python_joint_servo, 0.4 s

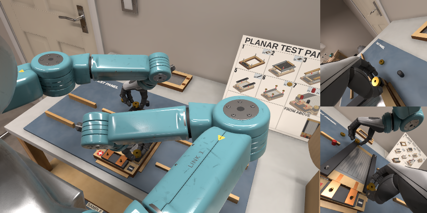R joints 103 19 -103 134 56 -104 130, 386 -66 67, 0 0 -100, 96 -27 0, 18, tips 15 31 123, 23 64 124, 7 63 124. L joints 96 -11 -96 42 69 -114 139, 573 57 67, 0 0 -100, 0 -100 0, 31, tips 15 -24 124, 24 -70 125, 6 -70 125. Torso joints 267. Base. Camera 64 -313 614, 66 35 -67, 47 -88 0
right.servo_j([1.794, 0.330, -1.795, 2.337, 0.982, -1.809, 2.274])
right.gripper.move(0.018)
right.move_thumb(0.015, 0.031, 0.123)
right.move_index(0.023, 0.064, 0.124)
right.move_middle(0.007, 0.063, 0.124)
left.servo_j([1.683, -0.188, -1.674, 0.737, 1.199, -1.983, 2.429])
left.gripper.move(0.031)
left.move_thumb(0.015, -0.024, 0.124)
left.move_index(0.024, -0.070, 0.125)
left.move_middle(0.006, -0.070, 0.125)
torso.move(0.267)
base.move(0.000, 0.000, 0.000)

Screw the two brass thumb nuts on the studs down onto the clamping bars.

right.servo_j([1.849, 0.376, -1.822, 2.375, 0.957, -1.708, 2.162])
right.gripper.move(0.019)
right.move_thumb(0.015, 0.030, 0.123)
right.move_index(0.024, 0.065, 0.124)
right.move_middle(0.007, 0.064, 0.124)
left.servo_j([1.684, -0.169, -1.679, 0.780, 1.193, -1.973, 2.416])
left.gripper.move(0.019)
left.move_thumb(0.015, -0.028, 0.124)
left.move_index(0.024, -0.060, 0.125)
left.move_middle(0.006, -0.064, 0.125)
